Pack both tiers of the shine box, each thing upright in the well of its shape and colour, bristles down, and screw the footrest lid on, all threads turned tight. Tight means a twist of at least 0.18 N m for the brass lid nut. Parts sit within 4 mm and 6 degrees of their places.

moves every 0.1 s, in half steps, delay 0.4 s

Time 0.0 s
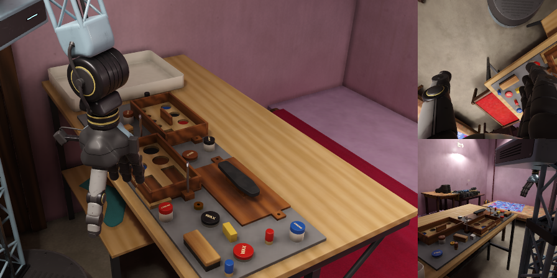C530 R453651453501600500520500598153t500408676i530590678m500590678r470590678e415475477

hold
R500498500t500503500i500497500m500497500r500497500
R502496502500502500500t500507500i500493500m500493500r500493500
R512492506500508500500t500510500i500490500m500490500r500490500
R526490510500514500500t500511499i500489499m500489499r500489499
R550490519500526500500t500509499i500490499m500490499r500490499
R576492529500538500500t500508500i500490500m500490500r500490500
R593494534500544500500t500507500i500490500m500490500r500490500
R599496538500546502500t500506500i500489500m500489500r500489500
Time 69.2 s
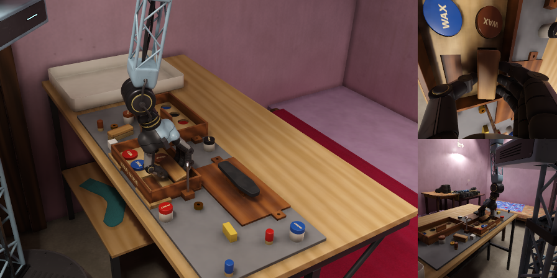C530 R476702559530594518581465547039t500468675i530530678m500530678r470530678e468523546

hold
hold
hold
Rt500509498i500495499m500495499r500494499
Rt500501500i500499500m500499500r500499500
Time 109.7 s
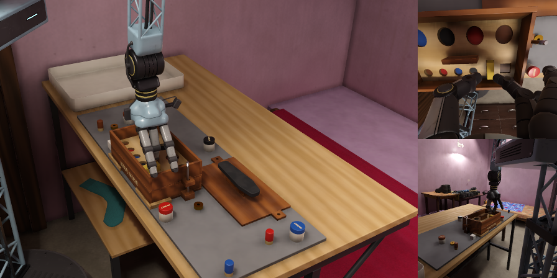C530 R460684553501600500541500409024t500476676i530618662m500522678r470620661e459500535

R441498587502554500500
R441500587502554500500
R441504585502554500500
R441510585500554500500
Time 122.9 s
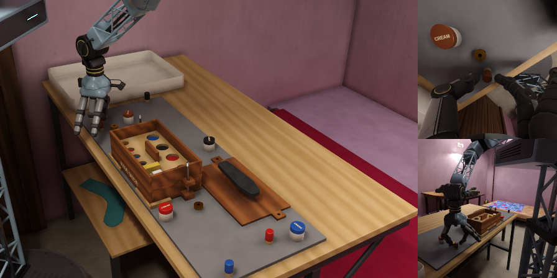C530 R406705638500600500481500402031t500472675i530625657m500526678r470624657e468559578

Rt500504499i500497503m500494498r500498502
Rt500506498i500493506m500490496r500494505
Rt500508498i500493506m500487496r500493506
Ri500492506m500489496r500492506
R500486500t500508497i500492506m500489496r500492506
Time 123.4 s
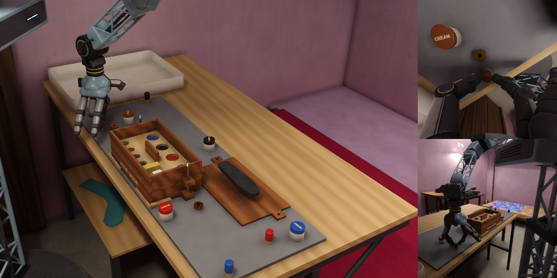C530 R406705638500600500481500402020t500477676i530625657m500520678r470624657e468559578

R500460498500502500500i500492506r500492506
R504430494498506504500i500492505r500492505
R512408486498510508500i500492505m500488496r500492505e507422454
R522404472496512510500t500507498i500492505r500492505e509416432
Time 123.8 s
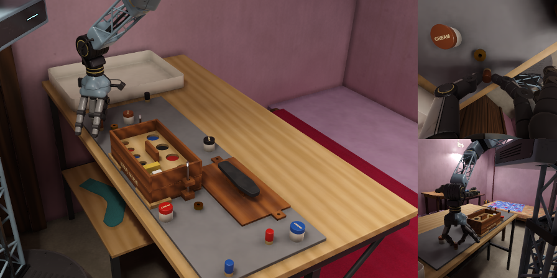C530 R406705638500600500481500402017t500478675i530618663m500518677r470618662e468559578

R533412451496514510500i500492505r500492505e507418414
R545430435496514510500i500492505r500492505e504426398
R555452421494512510500i500494503r500493504e502438388
R561472413494512510500e498458384
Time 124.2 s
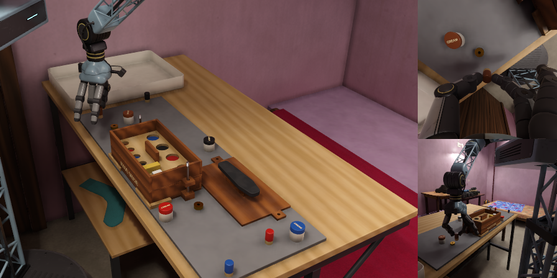C530 R407688636496600499476498403017t500478675i530607670m500518677r470607670e469547572

R562488409494512510500
R562498409494514510500i500498501
R564504409494514510500
R561508413494512510500
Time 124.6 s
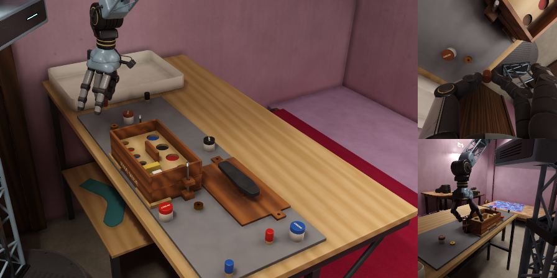C530 R417675621489599497467493406017t500478675i530598675m500518677r470598675e470531551

R557514419494510508500
R543518437496508506500
R523516468498506502500
R508518488
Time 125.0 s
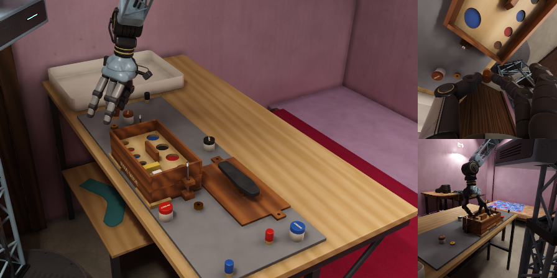C530 R431674601481598495458487410017t500478675i530596676m500518677r470597676e468526527

R502526498498500500500
R500532500498500500500e508532506
R500532500e508532506
R498524500e506520506
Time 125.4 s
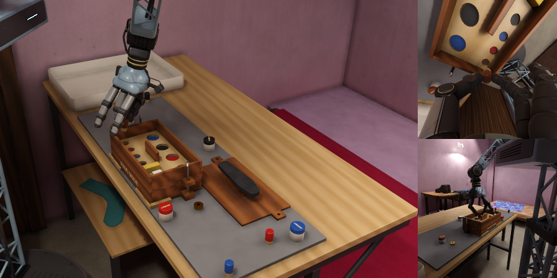C530 R438678590477597494454484413017t500478675i530596676m500518677r470597676e466527514

hold
R500502500
hold
hold
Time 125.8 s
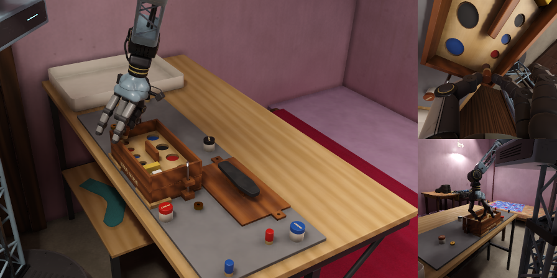C530 R438684589477597493454483413017t500478675i530596676m500518677r470597676e467533515

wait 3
R500508498
R502516498500500498500
R502520500
R500518500
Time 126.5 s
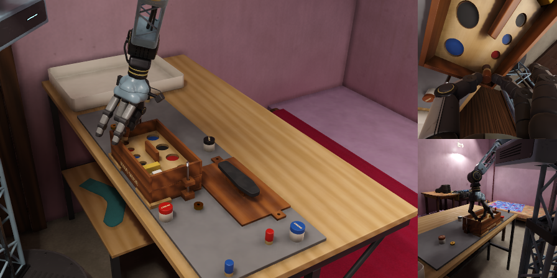C530 R438685589477597493454483413017t500478675i530596676m500518677r470597676e468534516

R498510500
hold
hold
hold
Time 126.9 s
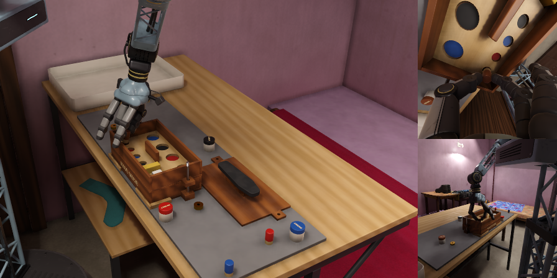C530 R439688589478597493454483413017t500478675i530596676m500518677r470597676e468536516

hold
Rt500504499m500494499
Rt500501500m500499500
Rt500499500m500501500
Rt500499500
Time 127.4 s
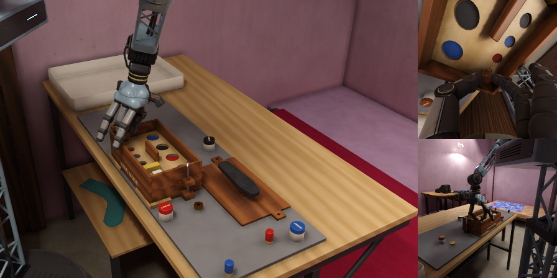C530 R438689589478597493454483413017t500478675i530596676m500518677r470597676e469537517

Rt500499500m500500499
Rt500498500m500501500
Rm500501499
hold
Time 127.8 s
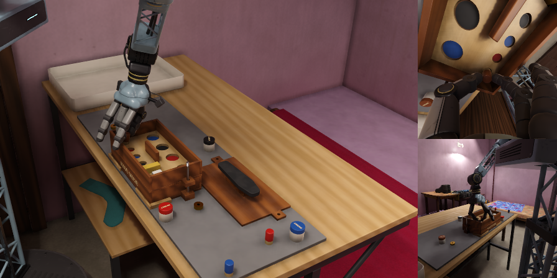C530 R438689589478597493454483413020t500477676i530596676m500520678r470597676e469537517

R500490500i500511494m500502500r500510494
R500472500i500517490r500516490
R504460496i500520487m500502501r500516490
R510458492500500498500i500516489r500516489
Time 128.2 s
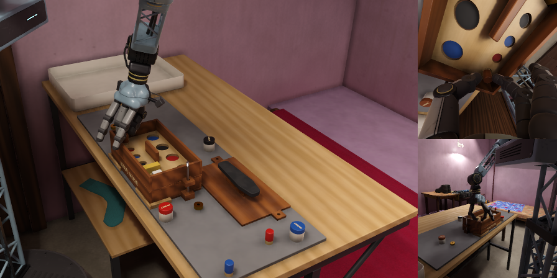C530 R438689589478597493454483413022t500475676i530596676m500520678r470597676e469537517

R524462478i500513490r500512491
R541464459502500498500i500509493r500510492
R559470445502500496500r500506495
R571480433502500496500r500504497
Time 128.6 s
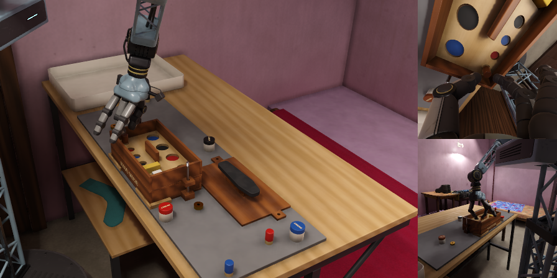C530 R439683589478597493453483413024t500475676i530613666m500522678r470612667e467533516

R577490431502500496500i500501499e471488430
R581496429i500501499
R579498427500500496500
R579500427500500494500
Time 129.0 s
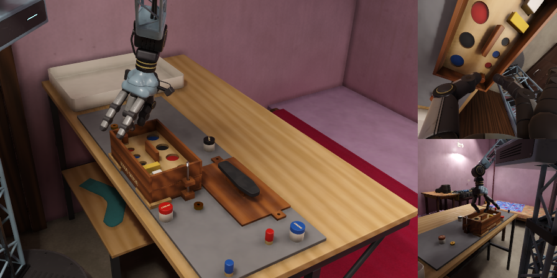C530 R449676579481598494453486413025t500475676i530624658m500523678r470623658e463524507

R579500427500500494500
R579500427502500494500
R579500427502500494500
R579500427500500494500
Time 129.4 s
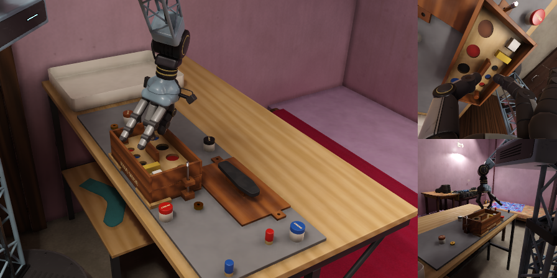C530 R467675563483598495453488413025t500475676i530624657m500523678r470625657e457522493

R579500429500500494500
R579500429500500494500
R579500427502500494500
R577500429502500494500
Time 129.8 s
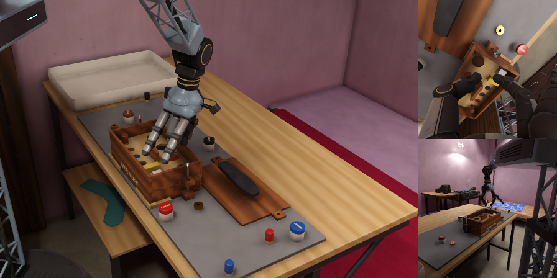C530 R484675547487599496453490412025t500475676i530625657m500523678r470625657e452523483

R577500427500500494500
R579500429500500494500
R579500429500500494500
R579500427500502494500
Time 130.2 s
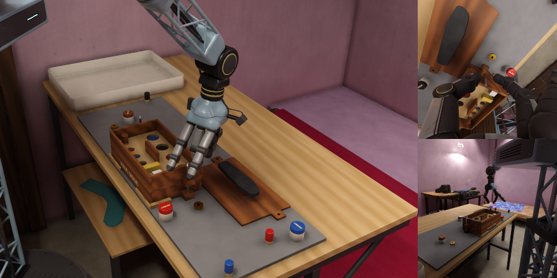C530 R500675533490599497453493412025t500475676i530625657m500523678r470625657e448526475

R579502429502502494500
R577508429502500494500
R575522431500500494500
R571536435500500494500
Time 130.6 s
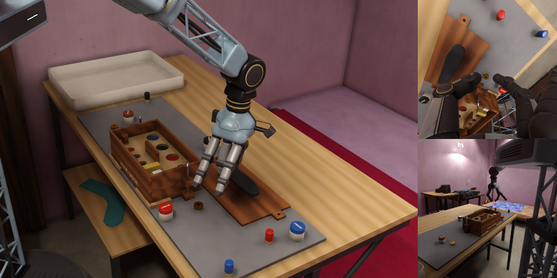C530 R519675515493600498453495412025t500475676i530625657m500523678r470625657e446533470

R557550449500500494500
R539560465500500494500
R522558482498500494500
R510546492498500494500
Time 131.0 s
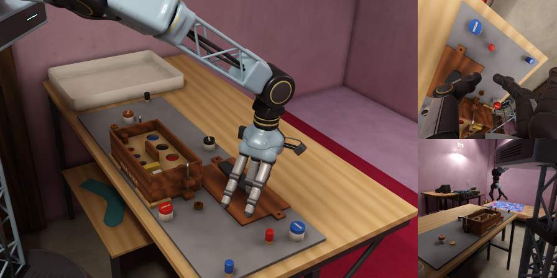C530 R534677501496600500452498412025t500475676i530625657m500523678r470625657e447543468

R502530498
hold
R500502502
hold
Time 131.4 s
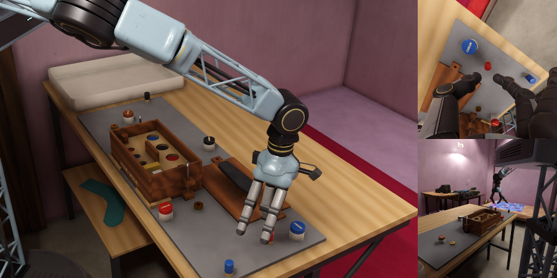C530 R544690493499600500452499412025t500475676i530625657m500523678r470625657e450557470

hold
hold
R498518500t500497500m500504500
R496536500
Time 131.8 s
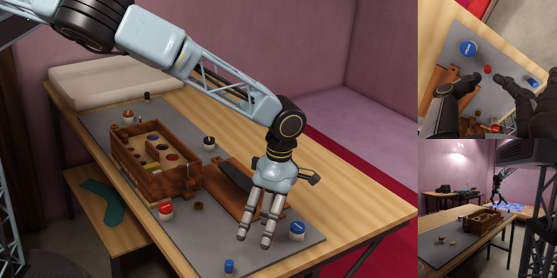C530 R544693492500600500452500412025t500475676i530625657m500523678r470625657e450560471

R496544500m500503500
R498540500
R498534500
R500524500
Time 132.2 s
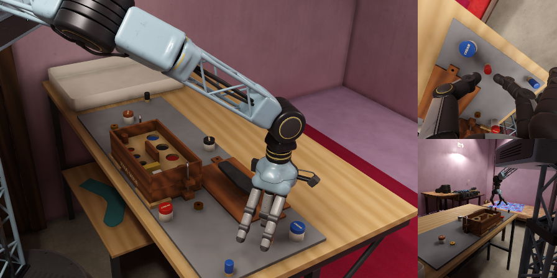C530 R544694492500600500452500412026t500475676i530625657m500523678r470625657e450561471

R500514500
hold
hold
hold
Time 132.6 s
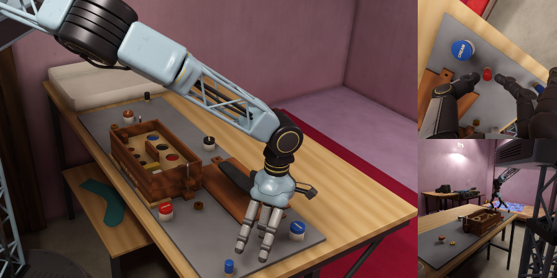C530 R543703492500600500452500412031t500472676i530625657m500526678r470625657e451567472

Rt500501500m500498500
Rt500505500m500495500
Rt500508500m500491500
Rm500493500
Rt500503499i500498501m500495498r500499501
Rt500505498i500493506m500491496r500496504
R500494500t500507497i500493506m500487495r500492507
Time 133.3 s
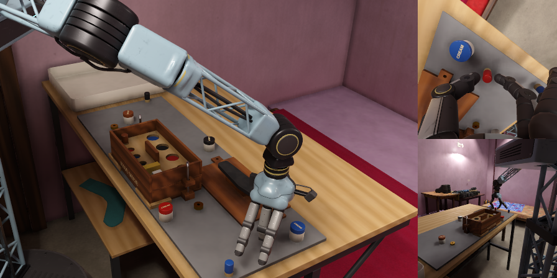C530 R543705492500600500452500412028t500473676i530625657m500524678r470625657e451568473

R500474500500498500500t500508497i500492506m500488496r500491507
R498448502500496500500i500492506r500492507
R494422506502492500500i500492506r500492506
R488406510502490502500i500492505r500492505
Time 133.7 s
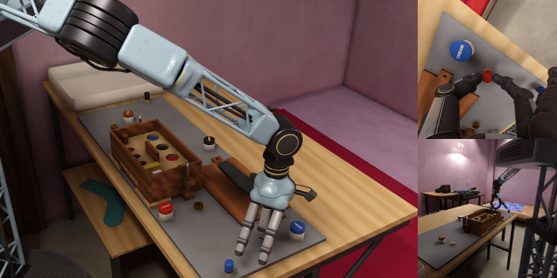C530 R543704492500600500452500412018t500478676i530622659m500519678r470624658e451568473

R476400518500488502500i500492505r500492505
R465406531500486502500i500492505r500494504
R449422543502486504500i500492505r500493504
R437440553502486504500i500492504
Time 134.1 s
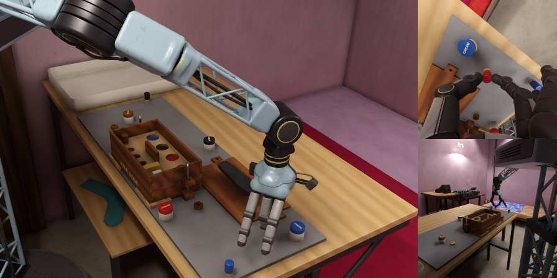C530 R543697493500600500454500411017t500478675i530614665m500518677r470614665e449560470

R427462561502486504500i500493503r500496502
R421480569502488504500i500495502r500497502
R419492571502488502500i500496502r500496502
R419498569502486502500
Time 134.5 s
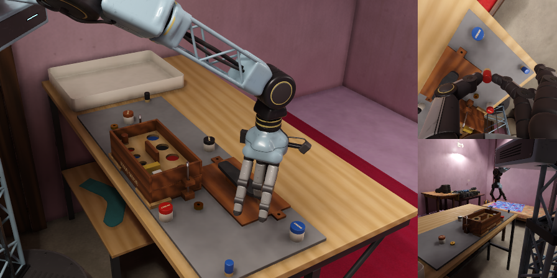C530 R537676498500600500463500407017t500478675i530605671m500518677r470606671e444542465

R417500569502486504500r500499500
R419500569502486504500r500499500
R419500569502486504500
R419500569502488502500r500497501
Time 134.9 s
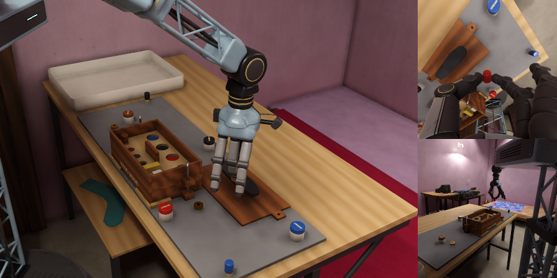C530 R519669513499600500473500404017t500478675i530596675m500518677r470600675e441530464

R417500569502488502500
R419500569502486502500
R419500569502486502500
R419500569502486504500
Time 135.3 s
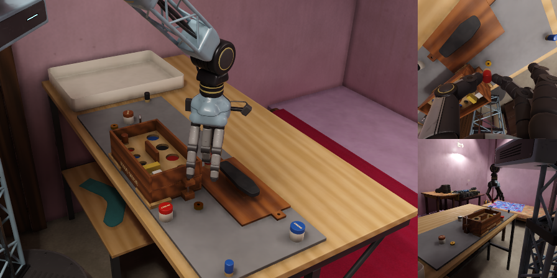C530 R503669527498600501483500402017t500478675i530594676m500518677r470598675e441523466

R419500569502486504500e518496526
R419500569502488502500e520500528
R419500567502488502500e523502534
R419500569502486502500e525504536
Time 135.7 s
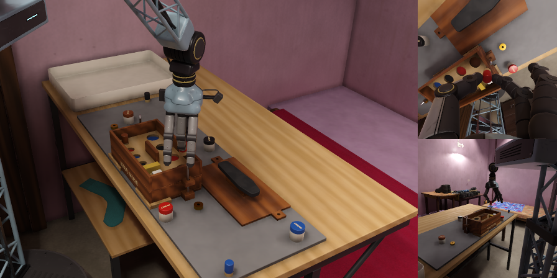C530 R483669544498600501494501400017t500478675i530594676m500518677r470595676e443518472

R419508569502486502500e531514541
R421516565502488502500e535526545
R429530559502488502500e539542547
R441542551502488502500e537556539
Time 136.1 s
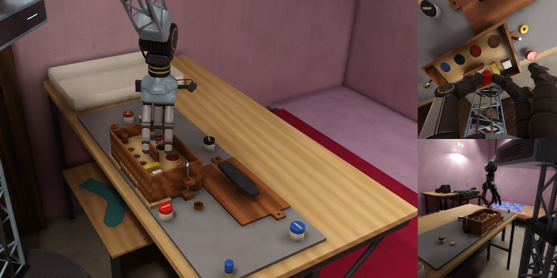C530 R465669559496600502504502400017t500478675i530594677m500518677r470595676e448517479

R461550535500490502500e533560533
R478552518500492502500e524554520
R490542506
R496532500502498500500
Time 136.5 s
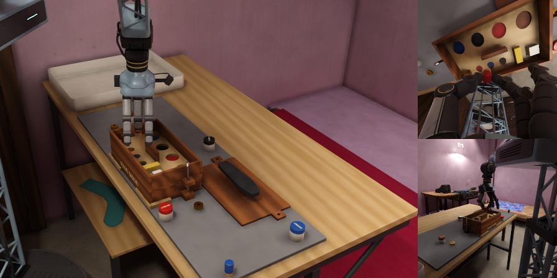C530 R448673573495600503514503401017t500478675i530594677m500518677r470595676e455523489

R500516500
hold
hold
hold
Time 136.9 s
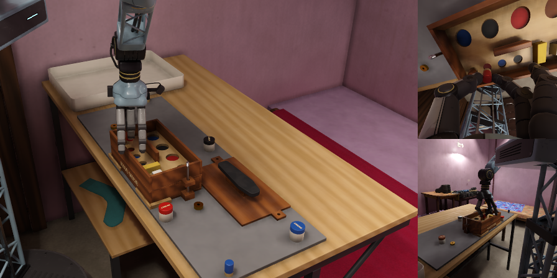C530 R442683578494600502519503402017t500478675i530594677m500518677r470595676e461535494

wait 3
R500506500
R502512500
R502514500
R502514500
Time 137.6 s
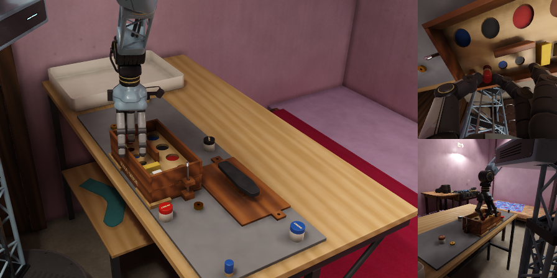C530 R442685578494600503520504402017t500478675i530594677m500518677r470595676e461537494

R500514500
R498514500
hold
R500502500
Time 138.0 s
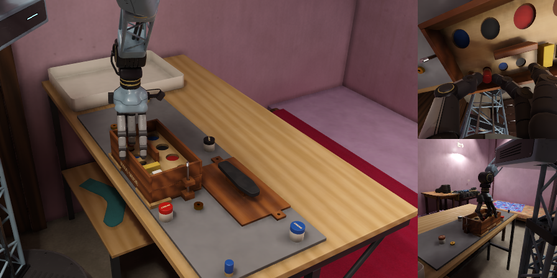C530 R443687578494600503520504402017t500478675i530594677m500518677r470595676e461538494

hold
hold
hold
Rt500504499m500494498
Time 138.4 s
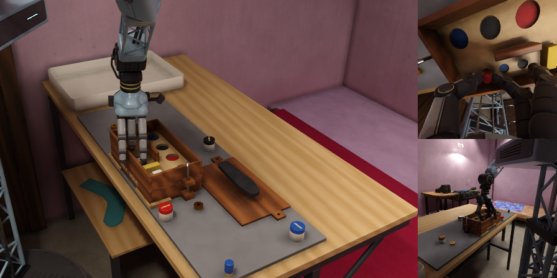C530 R443690578494600503520504402017t500478675i530594677m500518677r470595676e462541495

Rt500499500m500499500
Rm500501500
Rt500499500
Rt500499500m500501500
hold
R500490500
R500472500
R500466498e492470494
R502474494i500515492m500502500r500514492e492474494
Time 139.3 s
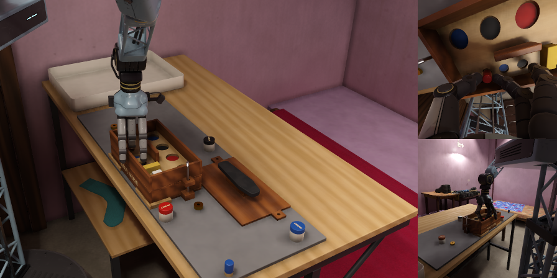C530 R443690578494600503520504402021t500477675i530594677m500520678r470595676e462541495

R516478478498498500500t500499500i500517491r500520489e488472484
R529476456i500520488r500522486
R543478433500498498500i500516489r500517488
R553486417500496498500i500513490m500501500r500511491
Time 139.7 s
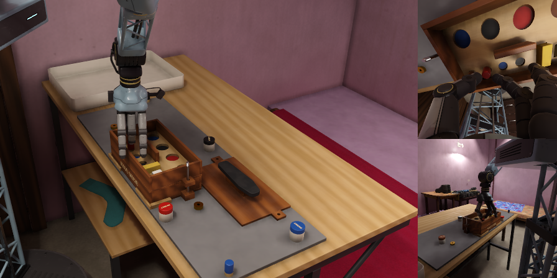C530 R443686578494600503520504402021t500476675i530594677m500521678r470595676e461536494

R558492409i500509493e457462443
R558496407500498500500i500505495
R558498407500496498500r500502498
R558498407i500501499r500501499
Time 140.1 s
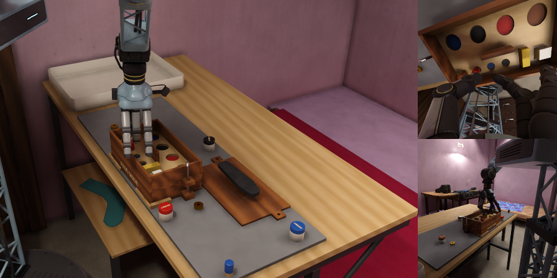C530 R449681569495600502521503402024t500475676i530615665m500522678r470617663e456528488

R558500409498496498500
R560500407e465496457
R560500405498498498500
R558500407500496498500
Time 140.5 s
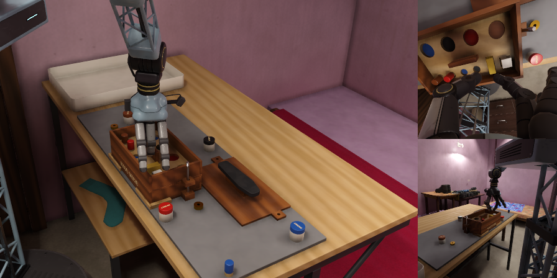C530 R462679549496600502524503403025t500475676i530623658m500523678r470624658e447521476

R559500409500496498500
R560500407498498498500
R560500407498498496500
R558500407498496496500
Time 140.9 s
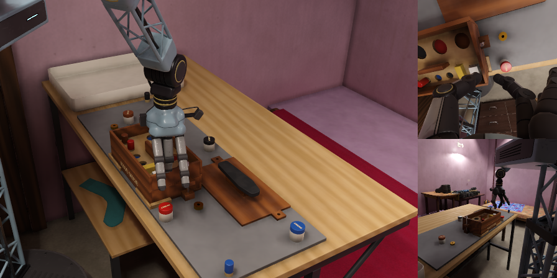C530 R475679529496600502526502404025t500475676i530624657m500523678r470624657e439519467

R558500407498496498500
R560500409498496498500
R558502407
R558502407498498498500
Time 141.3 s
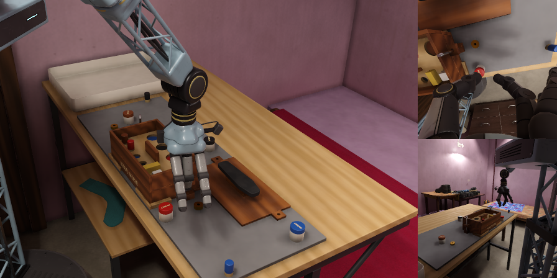C530 R488679508497600501529502404025t500475676i530624657m500523678r470624657e433522458

R558510409500496496500
R557520411498496496500
R547534423
R537544445498498498500
